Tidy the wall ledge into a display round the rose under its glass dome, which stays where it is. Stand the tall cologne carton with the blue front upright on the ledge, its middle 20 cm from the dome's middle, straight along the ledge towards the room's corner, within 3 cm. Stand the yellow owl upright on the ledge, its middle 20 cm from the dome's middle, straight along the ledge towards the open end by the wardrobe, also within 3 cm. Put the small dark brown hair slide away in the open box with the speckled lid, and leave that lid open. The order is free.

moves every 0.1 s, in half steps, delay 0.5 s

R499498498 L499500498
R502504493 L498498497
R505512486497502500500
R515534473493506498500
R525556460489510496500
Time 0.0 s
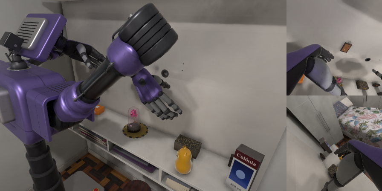C526 R540604458573558536518535408168t526482716i537682718m507683719r478684713l451681680e501512357 L426574517573558464467484407168t526519716i537317718m507317719r478316713l451319680e313564608

R534574453488512494500
R537580446485512494500
R535580445484514495500e542518584
R535580445484514495500e545524587
R537578446485514497500e544530582
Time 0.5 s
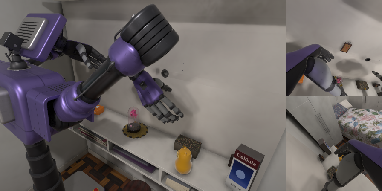C526 R543610454574559532516532406168t526481716i537682718m507683719r478684713l451681680e502513359 L426574517573558464467484407168t526519716i537317718m507317719r478316713l451319680e313564608

R535576447486514495500e543534578
R525560458489512499500
R513536472
R506514485497504502500
hold
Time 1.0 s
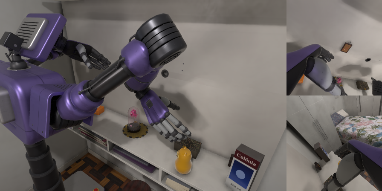C526 R554631440580557517508519402168t526481716i537682718m507683719r478684713l451681680e510517370 L426574517573558464467484407168t526519716i537317718m507317719r478316713l451319680e313564608

hold
R499498498
hold
hold
hold
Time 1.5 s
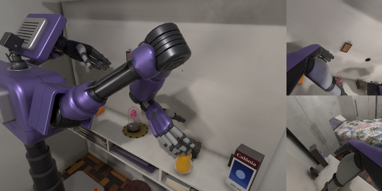C526 R559643432582556508502512401168t526481716i537682718m507683719r478684713l451681680e516523379 L426574517573558464467484407168t526519716i537317718m507317719r478316713l451319680e313564608

R499496496
R498496494
hold
hold
hold
L502508493
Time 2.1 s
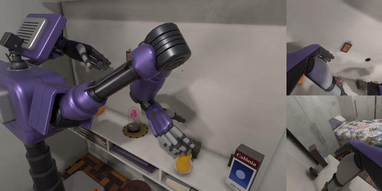C526 R559643432582557508501512401168t526481716i537682718m507683719r478684713l451681680e516523378 L426574517573558464467484407168t526519716i537317718m507317719r478316713l451319680e313564608

L505520486500502500500
L514544476500506500500
L521566468500508500500
L525582463500510500500
L524586459499512498500e509582511
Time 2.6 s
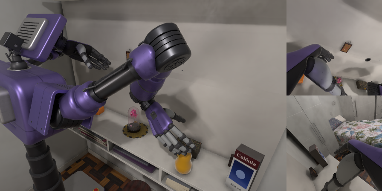C526 R559643432582557508501512401168t526481716i537682718m507683719r478684713l451681680e516523378 L426574517573558464467484407168t526519716i537317718m507317719r478316713l451319680e313564608

L524586459499512498500e503582510
L525586460500510500500e509582505
L525586460500510500500e506582505
R499500496 L524592459498510501500e507584499
L523584462498508501500e504582502
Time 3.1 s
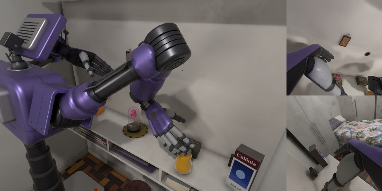C526 R559643432582557508501512401168t526481716i537682718m507683719r478684713l451681680e516523378 L432590510570559459460485410168t526519716i537317718m507317719r478316713l451319680e319577608

L521574466498506501500e501570502
L513554475498504501500
L508530484
L501510492
hold
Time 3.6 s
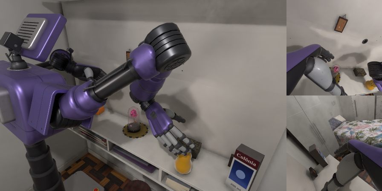C526 R559643432582557508501512401168t526481716i537682718m507683719r478684713l451681680e516523378 L438612501566559452451485414168t526519716i537317718m507317719r478316713l451319680e324591607

hold
hold
hold
hold
hold
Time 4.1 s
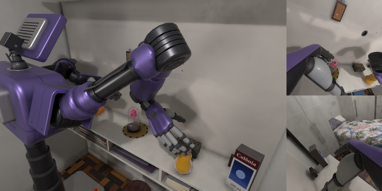C526 R559643432582557508501512401168t526481716i537682718m507683719r478684713l451681680e516523378 L442624495564558449448484416168t526519716i537317718m507317719r478316713l451319680e328600605

L498498494
hold
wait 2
R499496498 L499496498
R498490497e504490535 L498490497e481530508
R499482496e499476538 L498482497e484546502
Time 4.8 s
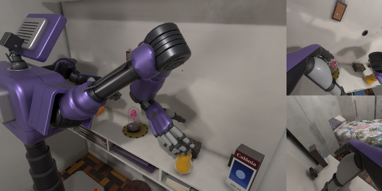C526 R559643432582557508501512401168t526481716i537682718m507683719r478684713l451681680e516523378 L441624495564558450448484416168t526519716i537317718m507317719r478316713l451319680e329600605

R498472497e498466540 L498474497e486544498
R498466497e498460537 L499470496e485534497
R500460497e498454537 L501462494e482524496
R500454497e497450535 L499456496e482518494
R498446497e495448532 L498448497e482512494
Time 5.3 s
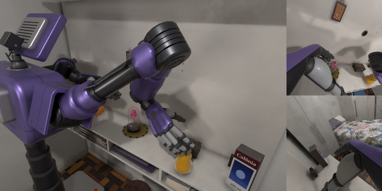C526 R559642432582556508501512401168t526481716i537682718m507683719r478684713l451681680e516522378 L441623495564559450448484416168t526519716i537317718m507317719r478316713l451319680e329601604

R498442497500500500500e494446528 L498446497e485506494
R498448497e496452531 L499450496e484504495
R499456498e500458533 L501456494e480502498
R500462497e504462535 L499462496e479500499
R500458497e504462535 L499460498e477498500
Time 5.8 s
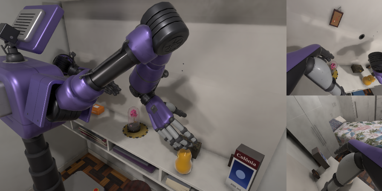C526 R559632432582556508501512401168t526481716i537682718m507683719r478684713l451681680e513509381 L441613495563559450448484416168t526519716i537317718m507317719r478316713l451319680e330605601

R498458497e504462535 L498460497e477498500
R496460495e506464534 L499460496e477496500
R499458496e505462532 L499458496e479494499
R500458497e506462534 L500458497e479492499
R499458498e506462534 L498460497e477492500
